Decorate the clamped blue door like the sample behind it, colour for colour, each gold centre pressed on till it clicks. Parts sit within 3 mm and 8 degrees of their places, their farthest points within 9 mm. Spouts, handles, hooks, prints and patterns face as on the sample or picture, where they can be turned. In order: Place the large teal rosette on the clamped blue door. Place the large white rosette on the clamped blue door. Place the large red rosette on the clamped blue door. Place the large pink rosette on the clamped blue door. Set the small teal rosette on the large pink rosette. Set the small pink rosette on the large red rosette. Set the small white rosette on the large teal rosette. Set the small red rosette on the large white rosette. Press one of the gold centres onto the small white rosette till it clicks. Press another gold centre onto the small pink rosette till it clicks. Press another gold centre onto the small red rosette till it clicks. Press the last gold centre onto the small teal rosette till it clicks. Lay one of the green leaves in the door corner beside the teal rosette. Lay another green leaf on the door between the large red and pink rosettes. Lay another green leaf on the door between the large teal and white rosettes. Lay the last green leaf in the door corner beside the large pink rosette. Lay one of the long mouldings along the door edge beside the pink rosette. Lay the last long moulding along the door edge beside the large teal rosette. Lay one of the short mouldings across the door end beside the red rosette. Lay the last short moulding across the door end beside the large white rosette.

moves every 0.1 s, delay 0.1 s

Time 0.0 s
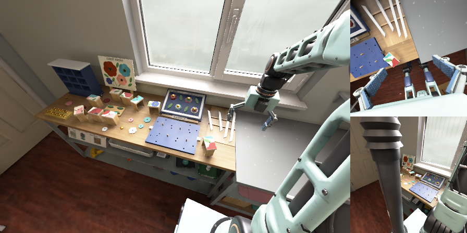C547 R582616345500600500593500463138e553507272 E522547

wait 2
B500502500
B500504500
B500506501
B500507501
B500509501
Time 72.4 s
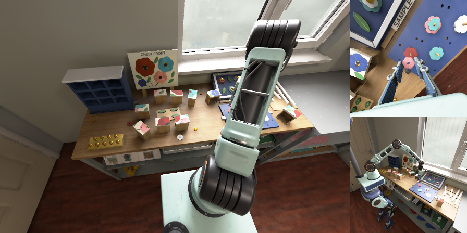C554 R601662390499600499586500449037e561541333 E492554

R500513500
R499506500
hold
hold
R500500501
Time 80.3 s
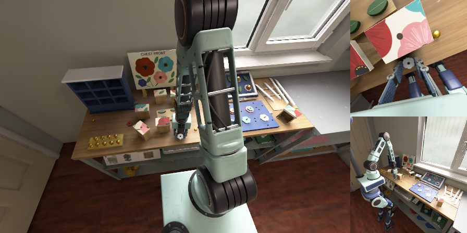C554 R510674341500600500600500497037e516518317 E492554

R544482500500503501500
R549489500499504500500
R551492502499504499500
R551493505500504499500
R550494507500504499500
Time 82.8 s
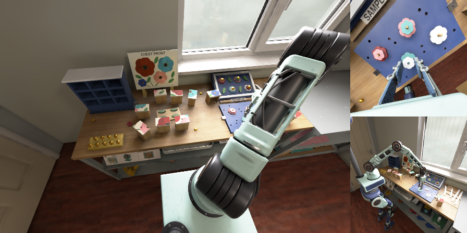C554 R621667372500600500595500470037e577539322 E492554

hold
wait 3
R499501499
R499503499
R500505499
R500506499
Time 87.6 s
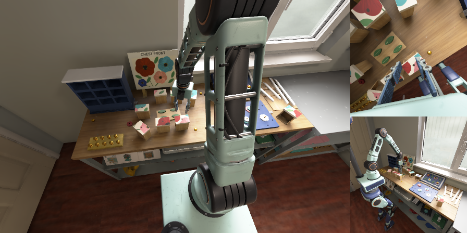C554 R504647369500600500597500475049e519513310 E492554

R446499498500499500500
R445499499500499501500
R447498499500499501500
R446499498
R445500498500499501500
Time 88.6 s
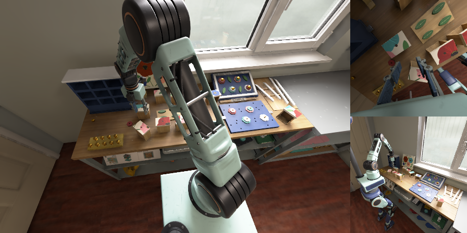C554 R445650367501600499598499479052e489527314 E492554

R453524499501499501500
R457532499
R468540499
R480543500
R491536500
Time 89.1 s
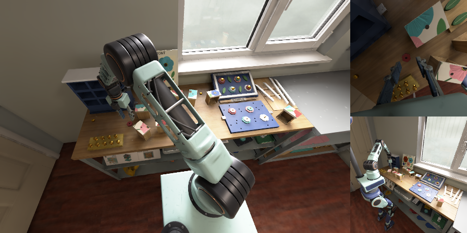C554 R424668366501600500598499479052e475545318 E492554

R498525501
R500514501
R500506501
hold
R501500499
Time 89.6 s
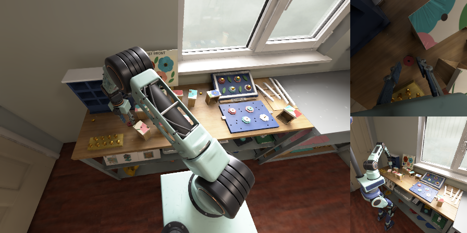C554 R424676366500600500598500479052e473549320 E492554

hold
hold
hold
R500505501
R500509501
R500510500
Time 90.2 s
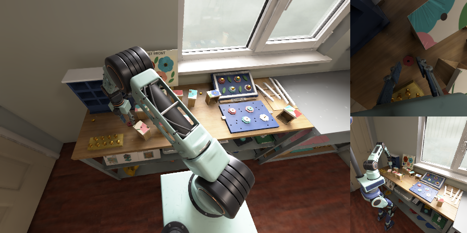C554 R424677366500600500598500479052e472550320 E492554

R500508500500499500500
R500506500
hold
hold
R500500500500500500480
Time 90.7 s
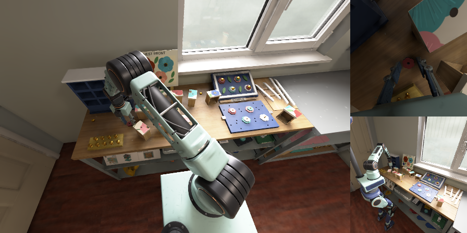C554 R424680366500600500598500480052e472552321 E492554

hold
hold
hold
hold
hold
R500500500500500500491
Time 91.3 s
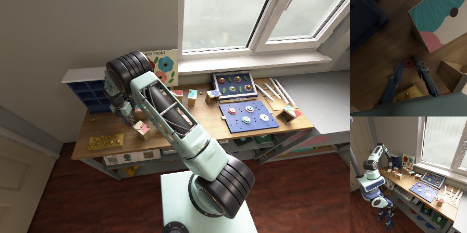C554 R424680366500600500598500480037e472552321 E492554

hold
hold
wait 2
R500488500
R500475500
R500460500
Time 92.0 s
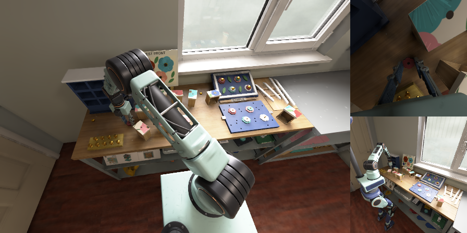C554 R424675366500600500598500480037e473549320 E492554

R501451500
R508448500
R518453500
R533470502499501500500
R547487503
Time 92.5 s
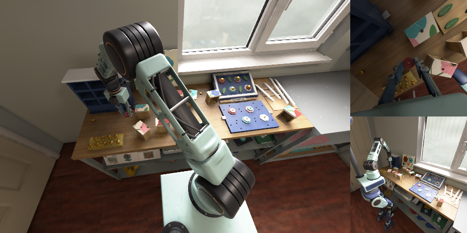C554 R432651367500600500598500480037e483532314 E492554

R555497503
R556499503500501499500
R555500502
R554500502
R555500503
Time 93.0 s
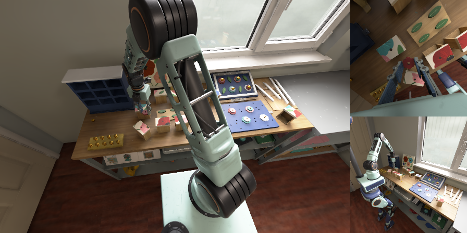C554 R462650368500600500598500479037e498521313 E492554

R555500503
R555500502499501499500
R554500502
R554500503500501500500
R555500503
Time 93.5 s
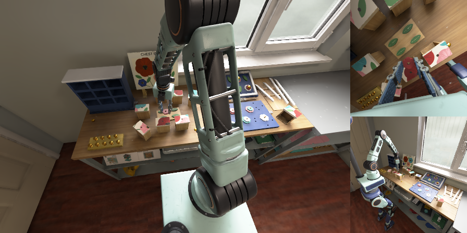C554 R493650369500600500597500477037e513516313 E492554

R555500502500501499500
R555499503
R555500503500501499500
R555500503
R555500502
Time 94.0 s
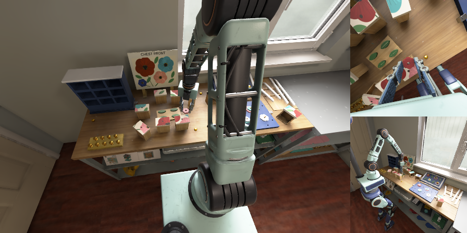C554 R523650371500600500597500476037e526514313 E492554

R555499502
R555499502500501500500
R555500502
R555500503500501499500
R555500503
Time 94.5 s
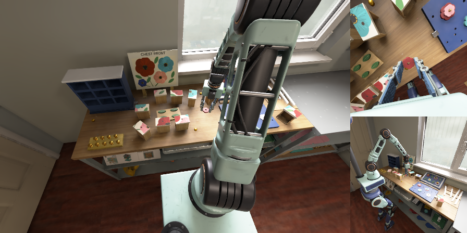C554 R553649372500600500597500475037e540515314 E492554

R555500502500501499500e528506503
R555500502e529507502
R555500502500501500500e527510503
R555500503
R555500503
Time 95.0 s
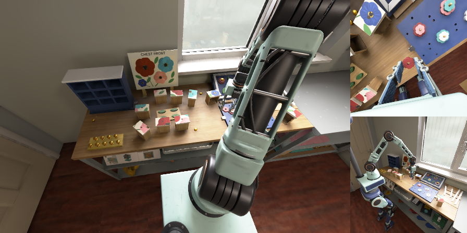C554 R584650374499600499596500473037e556520316 E492554

R555499502
R555499502500501499500
R555500502
R555500503
R554500502501501499500
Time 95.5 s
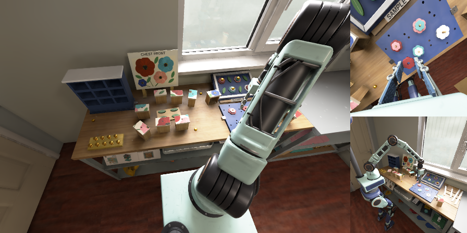C554 R615649375499600499596500473037e570530318 E492554

R554501502
R554502502
R555507502500501500500
R552514502
R543526502
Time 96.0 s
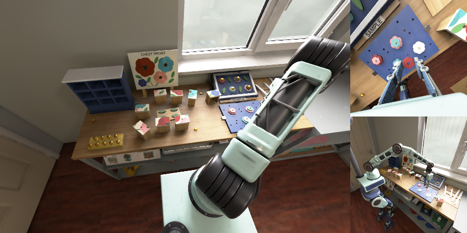C554 R644653376499600499596501471037e587548321 E492554

R532535502
R517533502
R505524502
R500513502
R500506501
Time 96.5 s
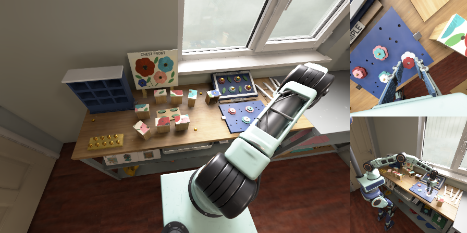C554 R653667377500600499596500471037e593563323 E492554

R500501500
hold
hold
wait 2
R500501500
R500503500
